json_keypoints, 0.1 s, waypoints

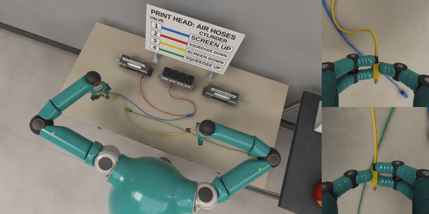R 364 -147 61, 0 -1 -100, 95 30 -1, 4, tips 0 -12 130, 12 8 131, -12 10 131. L 392 445 73, -5 8 -100, -88 46 8, 5, tips 0 13 130, 12 -8 131, -12 -10 131. Base. Camera 162 -3 1238, 23 9 -97, 34 -94 -1
{"right": {"points": [364.5, -144.9, 181.2, 352.8, -150.1, 61.3, 375.9, -143.0, 61.1], "thumb": [0.0, -12.1, 129.8], "index": [11.5, 8.2, 130.9], "middle": [-11.5, 10.0, 130.9]}, "left": {"points": [397.5, 435.0, 192.3, 380.8, 450.6, 73.9, 402.6, 439.1, 71.9], "thumb": [0.0, 12.6, 129.8], "index": [11.5, -8.4, 130.9], "middle": [-11.5, -9.9, 131.2]}, "base": [0.0, 0.0, 0.000]}

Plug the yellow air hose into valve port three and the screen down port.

{"right": {"points": [424.2, -175.4, 196.3, 417.5, -183.0, 76.3, 432.9, -170.3, 76.3], "thumb": [0.0, 5.6, 117.2], "index": [11.5, -6.6, 121.7], "middle": [-11.5, -6.0, 121.5]}, "left": {"points": [445.4, 353.1, 201.3, 432.6, 374.7, 83.6, 446.9, 360.9, 81.2], "thumb": [0.0, -0.4, 121.8], "index": [11.5, 2.6, 123.9], "middle": [-11.5, 2.1, 123.2]}, "base": [0.2, 0.1, 0.000]}
